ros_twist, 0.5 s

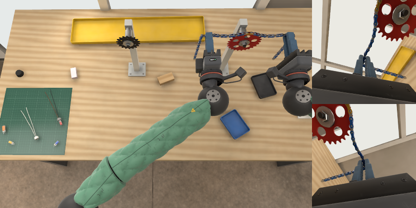R 958 -252 368, 98 -20 1, -3 -10 99, 8. L 1004 -8 368, 98 -19 0, -1 -9 -100, 8. Base. Camera 593 228 1053, 32 -5 -95, -18 -98 -1

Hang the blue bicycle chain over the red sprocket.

right_twist: {linear: {x: 0.003, y: 0.013, z: -0.047}, angular: {x: 0.42, y: -0.06, z: 0.01}}
right_gripper: {position: 0.000}
left_twist: {linear: {x: 0.000, y: -0.012, z: -0.047}, angular: {x: -0.44, y: 0.10, z: 0.00}}
left_gripper: {position: 0.000}
cmd_vel: {linear: {x: 0.000, y: 0.000}, angular: {z: 0.000}}
